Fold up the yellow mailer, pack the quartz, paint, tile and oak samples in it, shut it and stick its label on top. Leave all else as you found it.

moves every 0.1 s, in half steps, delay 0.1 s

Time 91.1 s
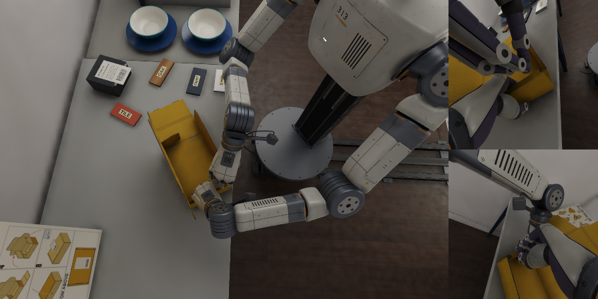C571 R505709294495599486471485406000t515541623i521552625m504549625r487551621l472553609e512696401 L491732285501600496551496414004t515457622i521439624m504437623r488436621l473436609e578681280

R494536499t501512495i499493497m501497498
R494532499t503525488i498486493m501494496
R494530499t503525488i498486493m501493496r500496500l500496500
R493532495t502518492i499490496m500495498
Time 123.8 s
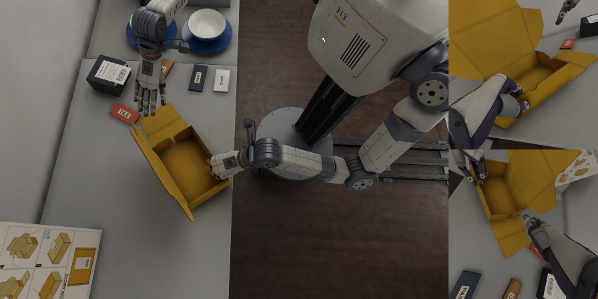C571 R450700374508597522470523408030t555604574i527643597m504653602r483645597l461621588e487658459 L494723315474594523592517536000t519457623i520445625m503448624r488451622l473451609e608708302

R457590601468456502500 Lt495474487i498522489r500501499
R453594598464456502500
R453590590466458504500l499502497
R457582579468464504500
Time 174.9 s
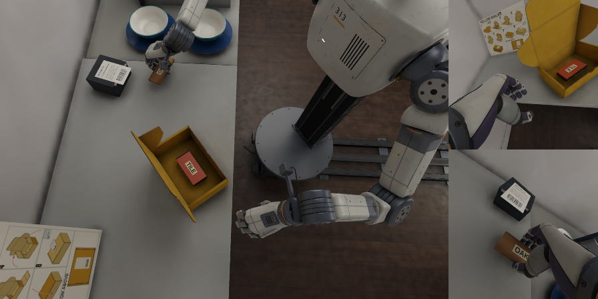C571 R441721405500600500405500531044t516516624i520575625m504575625r487574621l473571609e497661474 L521696271489597523590500543040t515480625i521426625m504426626r488425622l473423609e618694276

R550444393500450500500e477506462
R551456389500450500500e473508452
R551464387500450500500e474516444
R550474383500446500500t500529493m500491498e476522437
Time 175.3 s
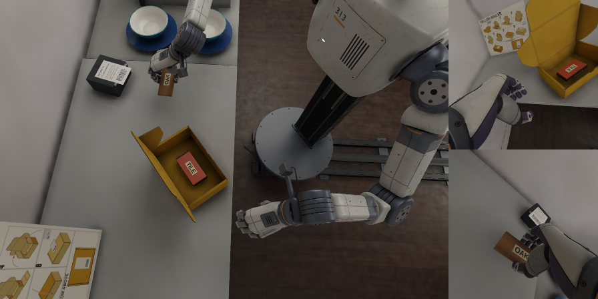C571 R451710385500600500400500498044t516516624i520575625m504575625r487574621l473571609e493662468 L521696271489597523590500543040t515480625i521426625m504426626r488425622l473423609e618694276

R548478382500442500500e478522435
R545484380500442500500e477518429
R545488380500446498500e478518421
R547490380500458498500e481522408
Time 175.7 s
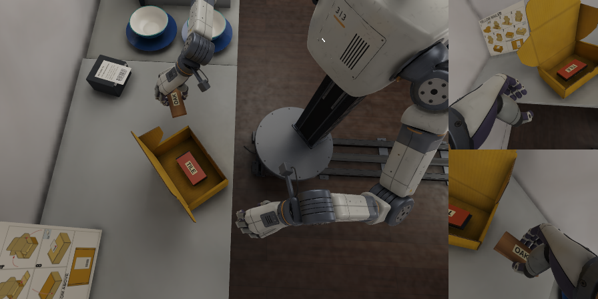C571 R461706362500600501408500461044t516516624i520575625m504575625r487574621l473571609e488666454 L521696271489597523590500543040t515480625i521426625m504426626r488425622l473423609e618694276

R552494381498472500500e486522399
R558500384498486500500
R559504390t499529493r501495499
R542510385
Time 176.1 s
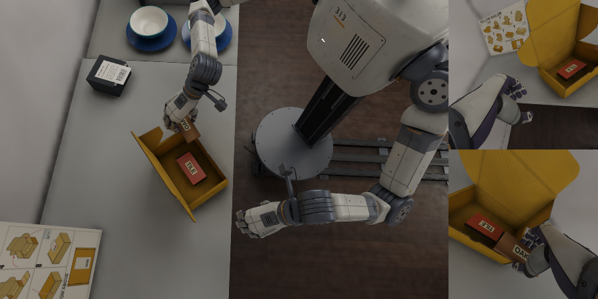C571 R470705338500600500419500442044t516516624i520575625m504575625r487574621l473571609e485670435 L521696271489597523590500543040t515480625i521426625m504426626r488425622l473423609e618694276

R518520383
R494542397
R485564417e520512429
R488578453
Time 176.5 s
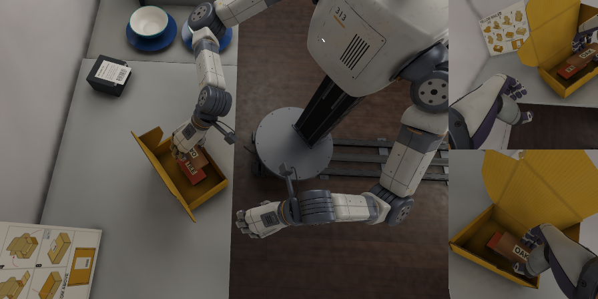C571 R475709316500600500419500442044t516516624i520575625m504575625r488574621l473571609e488674413 L521696271489597523590500543040t515480625i521426625m504426626r488425622l473423609e618694276

R493576481
R498558498
R498534500
R498514500
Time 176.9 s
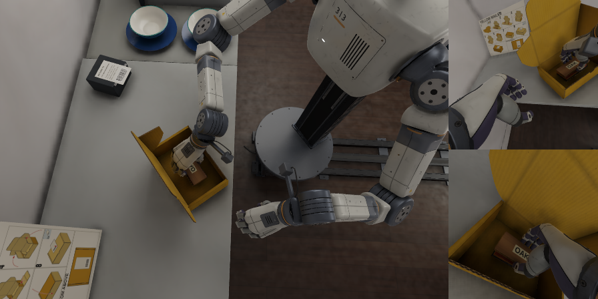C571 R474722310500600500419500442044t515516624i520575625m504575625r488574621l473571609e492678408 L521696271489597523590500543040t515480625i521426625m504426626r488425622l473423609e618694276

hold
hold
hold
hold
hold
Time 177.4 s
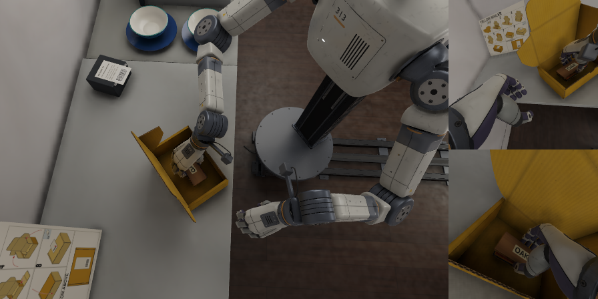C571 R474724310500600500419500442044t515516624i520575625m504575625r488574621l473571609e492679408 L521696271489597523590500543040t515480625i521426625m504426626r488425622l473423609e618694276

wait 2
Rt499521496i500488498m500494499r500497500
Rt500506500i500497500m500498500r500499500
Rt500499500i500501500m500501500r500501500l500501500
Rt500497500i500503500m500503500r500503500l500504500
Rt500496500i500505500m500506500r500506500l500507500
Rt500491500i500511500m500510500r500511500l500516500
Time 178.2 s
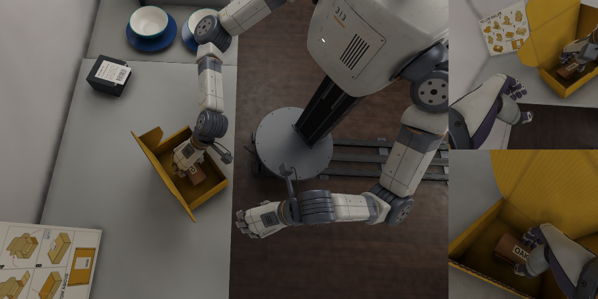C571 R474724310500600500419500442050t515513625i521578626m504578626r487577622l473574609e492679408 L521696271489597523590500543040t515480625i521426625m504426626r488425622l473423609e618694276

R500488500t500494500i500508500m500507500r500508500l500513500
R500470502t500509500i500492500m500492500r500492500l500493500
R505436515498498500500i500490500m500488500r500488500l500489500
R512416532491494497500t500512500i500490500m500487500r500488500l500491499e475474541
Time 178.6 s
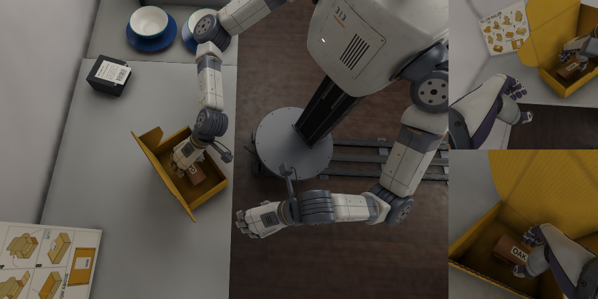C571 R474720310500600500419500442052t515512625i521580626m504579626r487579622l472579610e491678408 L521696271489597523590500543040t515480625i521426625m504426626r488425622l473423609e618694276

R520422566474482490500t500511500i500493500m500494500l500497499
R525450591459470485500t500505500i500493500m500494500r500494500l500496500
R524482599452466482500t499504500i500494500r500496500l500495500
R521502584456468482500t500504499i500496499m500497499r500493500l500492500
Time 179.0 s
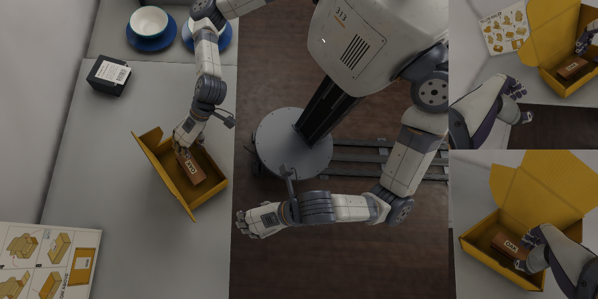C571 R478707322507598481427492432031t515523625i521570626m504569626r487569622l472573609e488676426 L521696271489597523590500543040t515480625i521426625m504426626r488425622l473423609e618694276

R514518552469478485500t501516496i500491498m501495498r500494500l500492500
R507528527482488491500t500505500i500494500m500495500r500494500l500495500 L499502496
R504546509t499502501r500494500l500495500 L493504495504498501500
R501562504t499499502i500497501m500497501r500494500l500495500 L489504494507498503500
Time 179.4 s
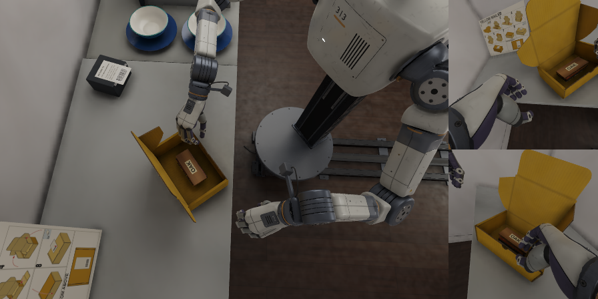C571 R481711331518592465436484425015t516532624i521562625m504563625r487562622l472564609e492675449 L521696271489597523590500543040t515480625i521426625m504426626r488425622l473423609e618694276

R500564502t500503500i500495500m500495500r500494500l500495500 L482504491509496504500
R500550500t500505500i500494500m500495500r500494500l500495500 L478506490509496506500
R500528500t500506500i500497500m500494500r500494500l500495500 L471508487514494508500
Rt500505500i500499499m500495500l500495500 L469510485516494509500
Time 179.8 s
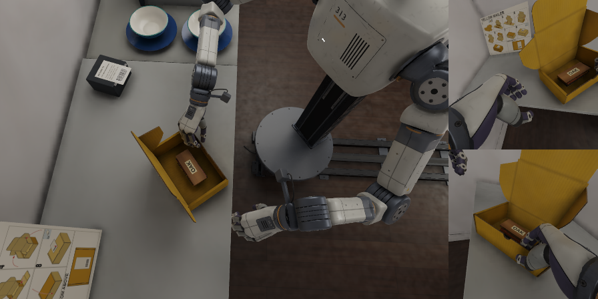C571 R481721332519592465436484425009t515535625i521559626m504558626r487554622l472558609e495679450 L517697270485594529589501545040t515480625i521426625m504426626r488425622l473423609e617695277

Rt500505500m500494500l500496500 L464510482518492511500
Rt500506500m500495500 L462510482518492511500
Rt501510496i500493498m500498498r500499500l500498500 L460510483519492513500
Rt502521490i500486495m501495496 L460510481519492513500
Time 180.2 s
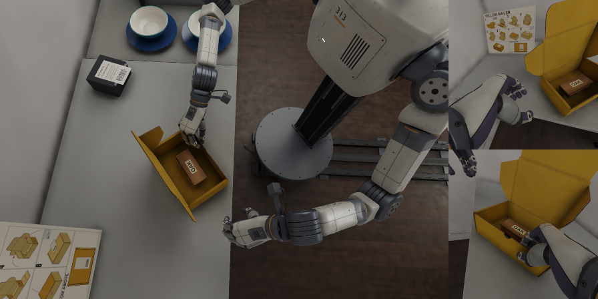C571 R481722332519592465436484425000t515540625i521558625m504553626r487551622l473554609e495680450 L509699266477589540587501549040t515480625i521426625m504426626r488425622l473423609e613696279

Rt504531482i499481492m501491494 L460512483519492513500
Ri499481492l499499500 L460512483518492511500
Rt503529484l499498500 L463512484518492511500
Rt503528485 L465510484516492511500
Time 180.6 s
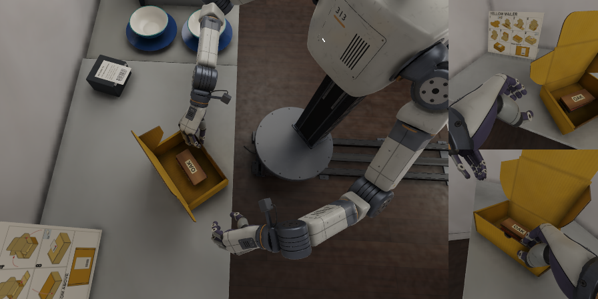C571 R481722332519592465436484425000t516543623i523557625m504553625r487550622l474553609e495680450 L501701263468581550584501554040t515480625i521426625m504426626r488425622l473423609e607697282

R500502500 L469510485516494509500
R502506500 L473510487514494508500
R502514500 L478508490511496506500
R502522500t501529484i495481492m501493497l496500500 L482506493507496505500
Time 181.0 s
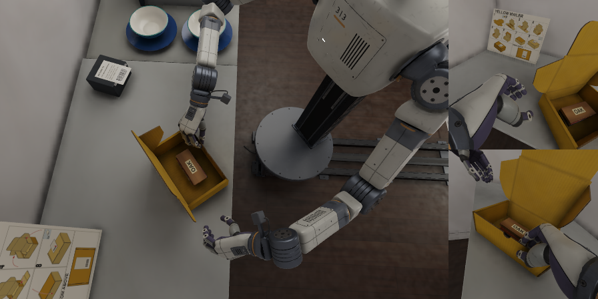C571 R481722332518592465436484425000t518542623i525556625m504552624r487550622l475552609e495680450 L495703261461573556582500557040t515480625i521426625m504426626r488425622l473423609e603697283

R502522500 L489502496
hold
R500522500
hold
Rt503529484i502482492m500492496l498499500
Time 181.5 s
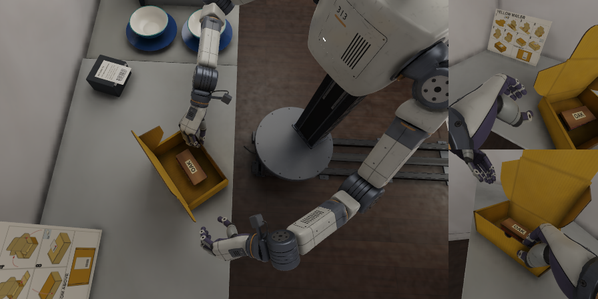C571 R481723332518592464436483425000t517543623i518556625m505552625r487550622l474553609e496680450 L493703260459571557581500558040t515480625i521426625m504426626r488425622l473423609e601697284

hold
hold
L495504495
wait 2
L496504499
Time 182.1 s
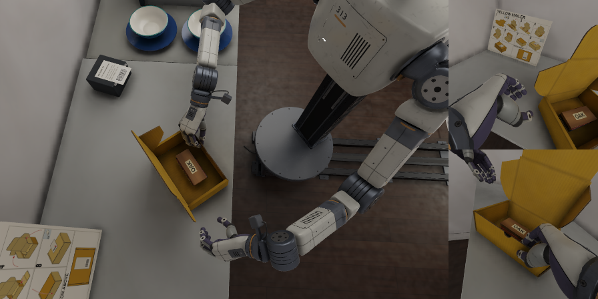C571 R481723332517592465436483425000t518543623i521556625m505552625r487550622l475552609e496680450 L493703260459571557581500558040t515480625i521426625m504426626r488425622l473423609e601697284

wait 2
L454502514
L423502536
L455502565500494500500
L518502586500484500500
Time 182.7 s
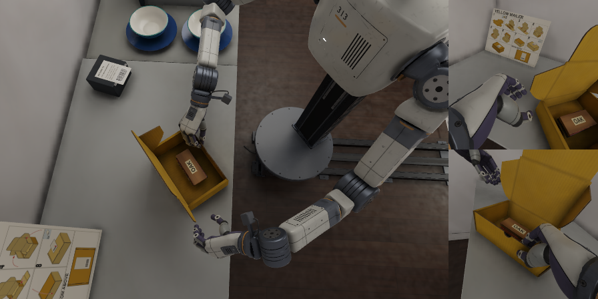C571 R481723332517592465436483425000t518543623i521556625m505552624r487550622l475552609e496680450 L486703263459571558581500558040t515480625i521426625m504426626r488425622l473423609e595696285

L538502609500474500500
L509500620500470500500e536546567
L450502608502470500500e490516534
L409502579502472500500i500505500e451486501
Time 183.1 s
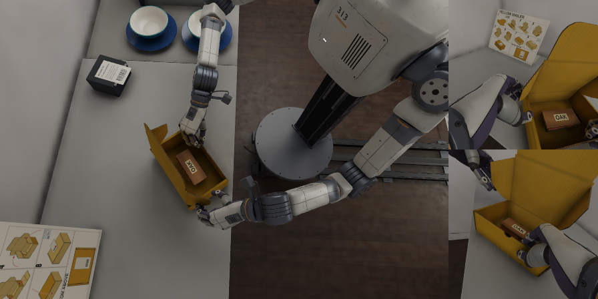C571 R481723332517592465436483425000t518544623i521556625m505552625r487550622l475552609e496680450 L489703282451571550571500570042t515480625i521422626m504425626r488425622l473423609e602705297

L402502542500478500500i501506500e434472485
L421504510500484500500i501503500e444470482
L450504495500490500500e464476480
L472502489e480482481
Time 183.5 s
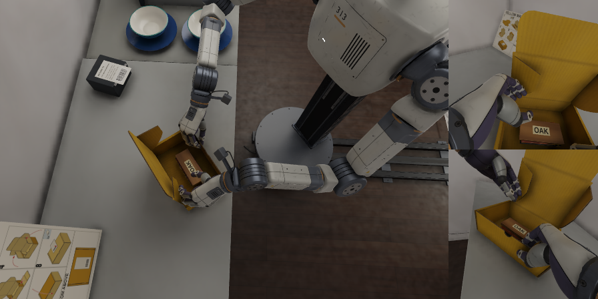C571 R481723332517592464436483425000t518544623i521557626m505553625r487550622l476552609e496681450 L473703292443571542559500581038t515480625i521428625m504426625r488425622l473423609e592702296

L484502491i500498500m501498500e493488481
Le499490482
hold
Lm501496501
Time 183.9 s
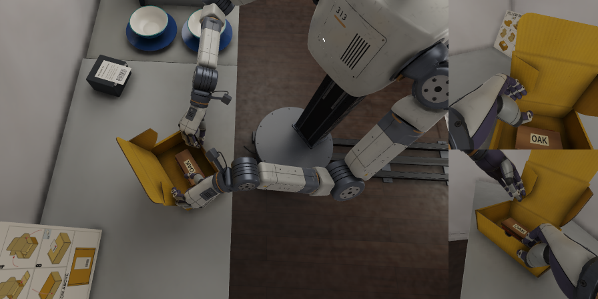C571 R480723332517592464436483425000t518544623i521557626m505553625r487550622l475552609e496681450 L469703291442571540557500582038t515480625i521427625m504428625r488425622l473423609e590699293

L502502498m501496501
L516502501500504500500m501495501
L558502506500512500500
L600500504500522500500i500499500e598508458
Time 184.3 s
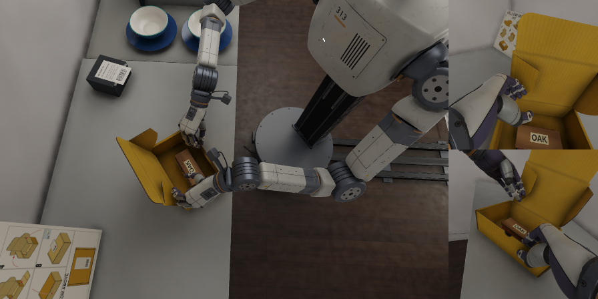C571 R480723332517592464436483425000t518544623i521557626m505553625r487550622l476552609e496681450 L470703292442571541558500582039t515480625i521426625m505426625r488425622l473423609e591699292

Rt501527485i499480491l498500500 L617502471500526500500m499501500e618490432
L608500432500528500500
L592502402500526500500m499502500
L573500399502522500500
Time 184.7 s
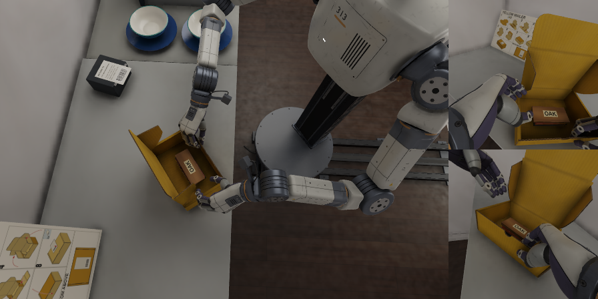C571 R481723332517592464436483425000t518544622i520557626m505553625r487550622l475552609e496681450 L491703287449571549569501572040t515480625i521426625m504424626r488425622l473423609e611698281

L544500429
L517500469
hold
hold
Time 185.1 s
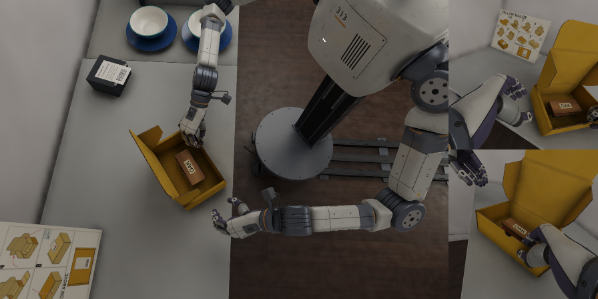C571 R481723332517592464436483425000t518544622i519557625m505553625r487550622l475552609e496681450 L501703274454570554576500565040t515480625i521426625m504425626r488425622l473423609e622690272

hold
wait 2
L498504500
hold
hold
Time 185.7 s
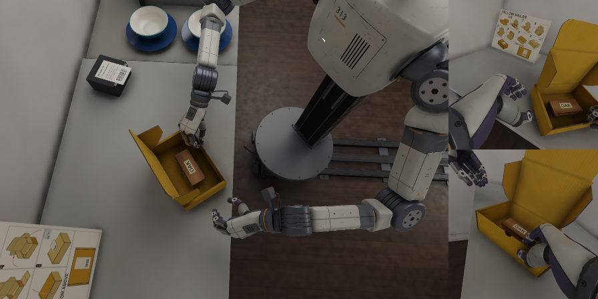C571 R481723332518592464436483425000t518544622i519557625m505553625r487550622l475552609e496681450 L501703274454570554576500565040t515480625i521426625m504425626r488425622l473423609e622691272

hold
Rt501527486m500491495 L483454497488506492500t500495500i500505500m500506500r500505500l500504500
L468406494476510482500
L455370490469512477500t500495500i500505500r500504500l500504500
L456372492467512475500t500493499i500503500m500502499l500503500
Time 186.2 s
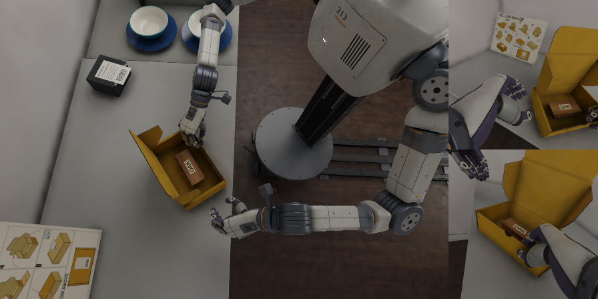C571 R481723331517592464436483425000t518544623i519557625m505553624r487550622l475552609e496681450 L499695273459576550578501563032t515477625i521429625m504430626r488429622l473426609e616687268

L454372492467512475500t499500500i499500500
L448376495465510474500t500501500i500501500
L435392502465508474500t500502500
L421412512465506474500
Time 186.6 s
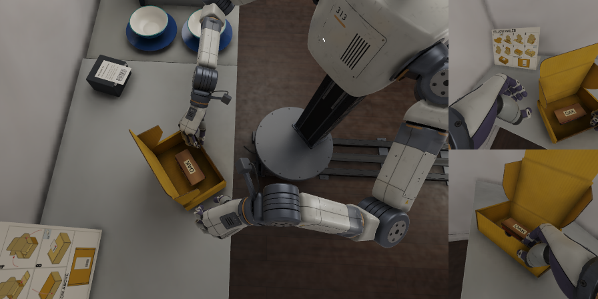C571 R481723331518592464436483425000t518544623i519557626m505553624r487550622l475552609e496681450 L491670271476591533583501556027t515474624i521431625m504432625r488431622l473429609e594669261

L403440536467502477500
L393462560470500479500i500499500
L388476577472500483500
L395484580477500486500
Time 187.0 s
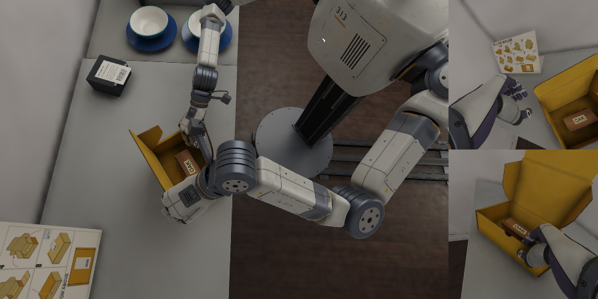C571 R481723332518592464436483425000t518544623i519557626m505553624r487550622l475552609e496681450 L474657277493599512584499554027t515475624i521432625m504432625r488431622l473429609e569651268

L424500561484500493500
L457516534491500497500t500496500i500505500m500504500r500505500l500505500
L484538511
Rt500526486 L494548503500500500500t500496500i500505500m500504500r500505500l500505500
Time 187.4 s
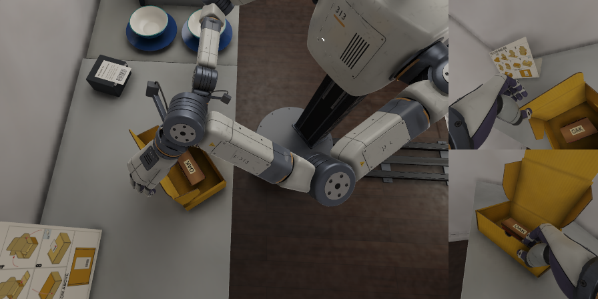C571 R481723332518591464436483425000t518545623i519557626m505553624r487550622l475552609e496681450 L460655289500600500584500554026t515474624i521432625m504433625r488432622l473430609e553642282

L500538498t500496500i500505500m500504500r500505500l500506500
L498518498i500505500m500504500r500505500l500506500
Lt500497500i500505500m500504500r500505500l500506500
Lt500496500i500506500m500504500r500505500l500506500
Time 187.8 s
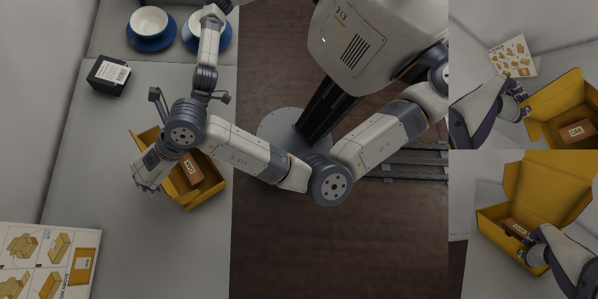C571 R481723332518592464436483425000t518545623i519557626m505553624r487550622l475552609e496681450 L459662290500600500584500554015t515469624i521439626m504438625r488439622l473438610e554646282

Li500506500m500504500r500505500l500506500
Lt500496500i500506500m500504500r500505500l500506500
Lt500496500i500505499m500505500r500505500
L495500497t499496500m500505500r500504500
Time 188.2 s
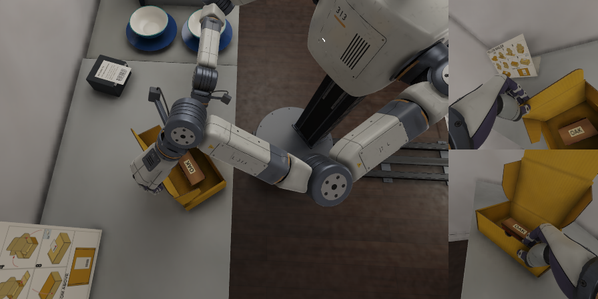C571 R481723332518592464436483425000t518545623i519557626m505553624r487550622l475552609e496681450 L459662290500600500584500554005t516465624i521446626m504443625r488445622l472445610e554646282

Lt499501500i500501500m500505500
Lt501489496i499506498m500501499r500504500l500503500
Lt503478491i499512495m501503497
Lt504469485i498516492m501505496r500505498
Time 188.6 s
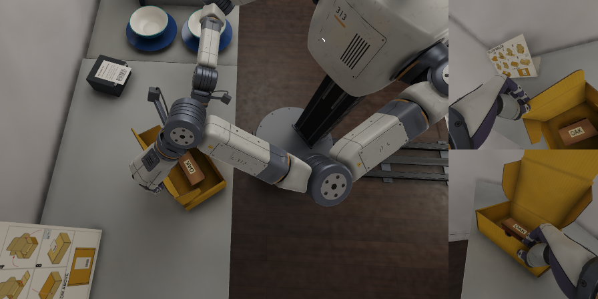C571 R481723332518592464436483425000t518545623i519557626m505553624r487550622l475552609e496681450 L459661290500600500584500554000t515464624i521449626m504448625r488449622l472448610e554645282

Lr501506497
Lt503471486r501507497l500501500
Li495515493
hold
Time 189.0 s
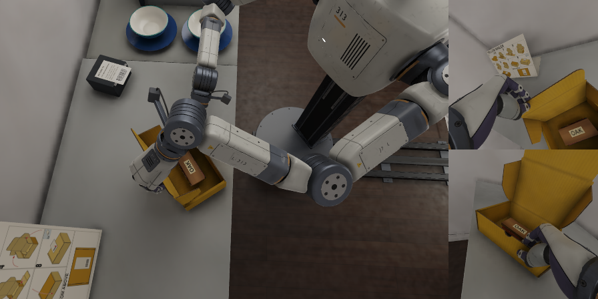C571 R481723331518592464436483425000t518545623i519557626m505553624r487550622l475552609e496681450 L459662289500600500584500554000t516462624i525450625m504449624r487449623l472450610e554645282

Li496516492
L500502498498500500500m500505498r502508496e505496493
L502502500497500505500
L507502503490498514500
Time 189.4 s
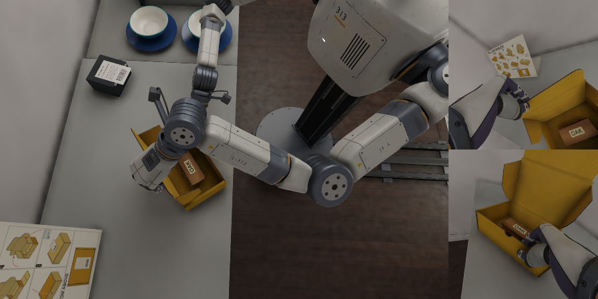C571 R481723331518592464436483425000t518545623i519557626m505553624r487550622l475552609e496681450 L459662290499600499584501554000t515461624i522450625m504449624r487449623l472451610e554645282

L514504508481498530500
L523508512473498541500
L525512516471500544500
L525518516475500539500
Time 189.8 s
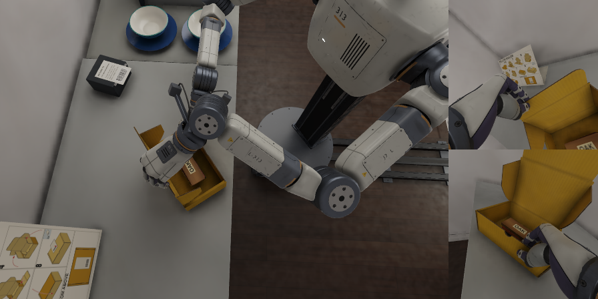C571 R481723332518591464436483425000t518545623i519557626m505553624r487550622l475552609e496681450 L462661291478597486581526552000t516461624i522449625m504448624r487449623l472451610e560652276

L523522516479500532500
L525526516486500523500
Rt499526486i500479490 L525530516490498514500
L523538514492498512500t504473488r502510495
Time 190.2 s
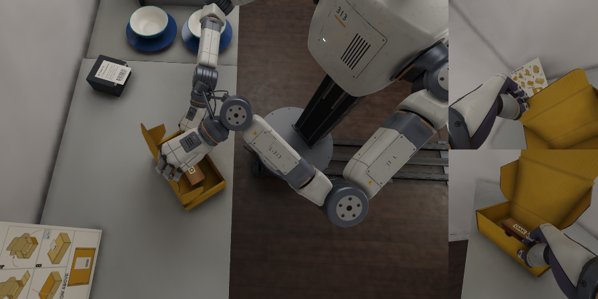C571 R481723332518592464436483425000t518545623i520557626m505553624r487550622l475552609e496681450 L467662295458587474573550547000t515460623i522449625m504448624r487448623l472451610e568660272

L523546514490498514500e528532495
Ri496480491 L523556514489498516500t503473487i497517492r501507497
L521566513485498521500
Ri499479490 L516576507485498521500
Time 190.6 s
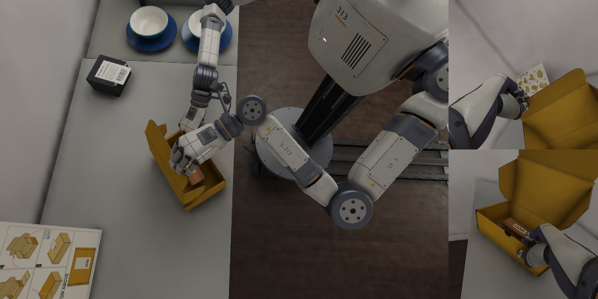C571 R481723332517592464436483425000t518545622i517558625m504553625r487550622l476552609e496681450 L473665299448578467566562542000t515459623i522448626m504447625r487447623l472451610e573665271

Rt499524487i504477490m500489495 L509574504485498521500
L507568503487498521500
L502566500487500519500t503470486i497516493r501505498e526532508
L497562496490500514500
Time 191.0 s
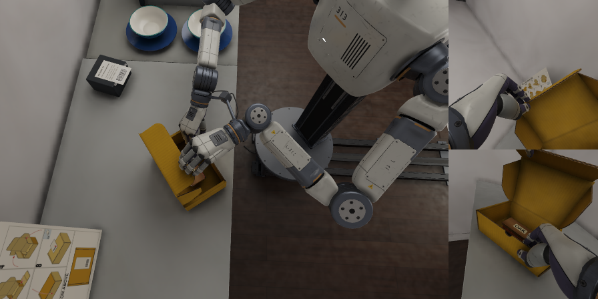C571 R481723332518592464436483425000t517545622i518557625m502553624r487550622l475552609e496681450 L475675300435564459554577535001t515464625i522449625m504447624r487449623l472451610e580675272

L493556495494500509500i496514494m501506498r501504498
L493546497497500505500
L493534497t502465484i491516493r501503499
hold
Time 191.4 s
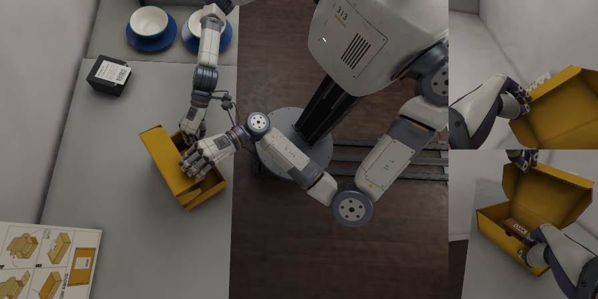C571 R481723332518592464436483425000t517545622i518557625m502553624r487550622l475552609e496681450 L475681300430555455546583530005t516466625i527448626m505445625r487449622l472451610e583679273

Rt498524487i502478490m502491495l497500500
hold
Rt498519491i502482492m502493496l498500500 Lt502473489i493513494m500507497r500502499
R498516500t499506497i502494498m501497499l499500500 L496512499506500489500t501490497i497504498m500502499r500501500
R498512500t500499500i501501500m499501500r500501500l500501500 L500504502509500484500t500501500i501499500m500499500r500499500l500499500
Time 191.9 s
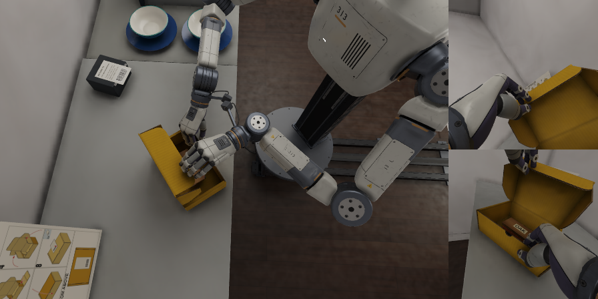C571 R481723332518592464436483425000t517545622i517558625m503553624r487550622l475552609e496681450 L475682300430555455546583530004t516465625i525448626m505444625r487448623l472451610e583679273

R500508500t500497500i500503500m499503500r500504500l500503500 L507490503511500482500t500510502i503495501m500495501r500496500l500496500
R500504502t500495500i499505500m499505500r500506500l499506501 L509480506513502481500t500512502i503494501m500493501r500494500l500495500
R500494502t498484501i501513500m500515500r500518500l498517500 L509472504514502477500t500516500i501482499m500485500r500480500l500478500
R498482502t498484502i502510500m501512501l497517500e490486502 L500462502516500475500t499517499i498472498m500484500r500477500l498476500e476466490
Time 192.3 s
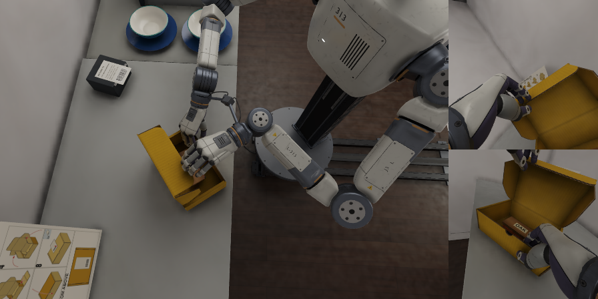C571 R481724332519592465436484425005t518540622i517562625m502558624r487555622l475557610e496681450 L477680301437567460556574536013t516470625i527444626m505440625r487444622l473446610e583678273

R498456500i503504500r500510499l499512499 L481432493521500468500t499512499i495473496m500485500r501484499l500480500e450444495
R498434500t499494501i502500500m501503501r500504500l499506500 L457404485525500459500t499505499i493483497m499492500r500492499l501490499e425420503
R495422507l499502500 L437396477532500450500i496500501e407402517
R485424519502500500500m501501500r500501500l499500500 L428410474538500440500i499507502
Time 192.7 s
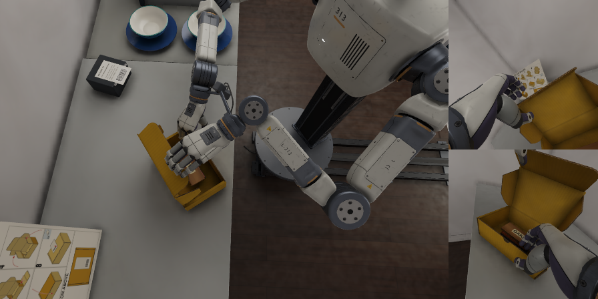C571 R481714332519592465436484425029t515525624i520569625m503569626r487569622l473572609e493677451 L473666300455585471571553545049t515483624i521415623m504423625r487423622l472422610e574668272

R466438547508504499500 L428440474540500440500l500499500
R448452572512508498500 L430468474539502444500i500504501
R437466589514510498500 L434498471530500454500
R437472591514508498500 L435514469522500464500
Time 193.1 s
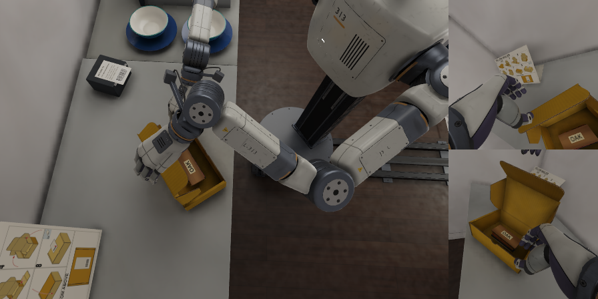C571 R473702342518593469433489427030t515525625i521570625m504569625r487570622l473572609e490668457 L460656295492600495584509553046t515484624i521423625m504423625r487422622l473420609e556648280

R435476593514508498500 L446532471517500472500e455436555
R429478600514510499500 L475548484511500484500e480470524
R429480600514510499500 L502560498506498491500e504508497
R447484577512508500500 L522566510503498493500e514540485
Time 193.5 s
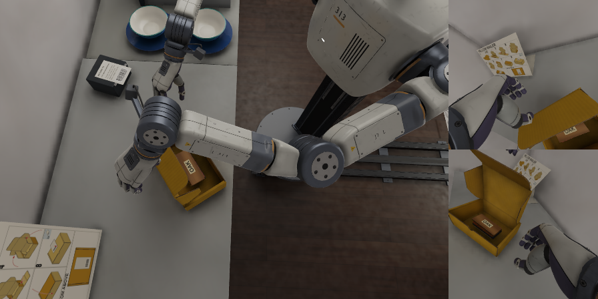C571 R460698362517596477428496430030t515525625i521570625m504569625r487570622l473572609e492657469 L453662292510599506584488552046t515484624i521423626m504423625r487422622l473420609e547636290

R466488547508506499500 L527558513505498493500t500499500i500501500m500501500r500501500l500501500
R485496521 L527548513503500493500
L523540514503500495500
L519538513
